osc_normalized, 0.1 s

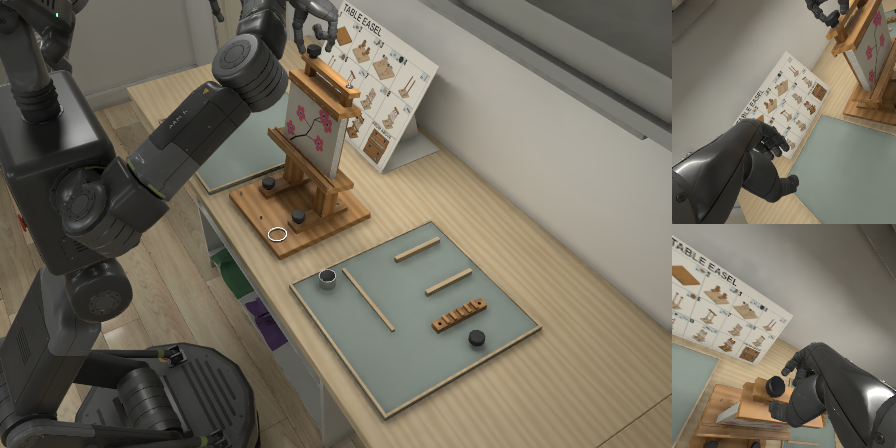R 553 30 1238, -10 -3 -99, 96 -25 -9, 26, tips 14 18 124, 15 75 126, 6 44 74, -10 41 65, -22 39 60. L 497 345 1190, 0 0 -100, -87 50 0, 37, tips 15 -21 124, 21 -73 125, 4 -73 125, -12 -73 122, -27 -75 109. Base. Camera -40 -1010 1887, 37 61 -70, 85 -53 0

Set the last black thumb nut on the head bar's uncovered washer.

[0.002, -0.088, 0.027, 0.001, -0.009, -0.006, 0.46, 0.000, 0.000, 0.000, 0.000, 0.000, 0.000, 0.000, 0.000, 0.000, 0.000, 0.000, 0.000, 0.000, 0.000, 0.000, 0.000, 0.000, 0.000, 0.000, 0.000, 0.000, 0.23, 0.000, 0.000, 0.000, 0.000, 0.000, 0.000, 0.000, 0.000, 0.000, 0.000, 0.000, 0.000, 0.000, 0.000, 0.000, 0.000, 0.000, 0.000]
